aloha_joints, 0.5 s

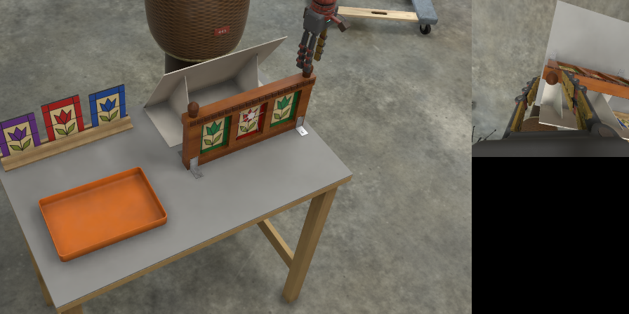R joints -6 4 57 66 1 52 167, 620 63 271, 1 1 -100, 32 -95 -1, 54. Torso joints 393. Base. Camera 1642 -870 1354, -54 38 -75, 48 87 9
[-0.099, 0.067, 1.002, 1.151, 0.015, 0.910, 2.909, 0.41, 0.393, 0.000, 0.000, 0.000]

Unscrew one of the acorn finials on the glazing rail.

[-0.092, 0.096, 1.032, 1.157, 0.012, 0.838, 2.913, 0.09, 0.393, 0.000, 0.000, 0.000]
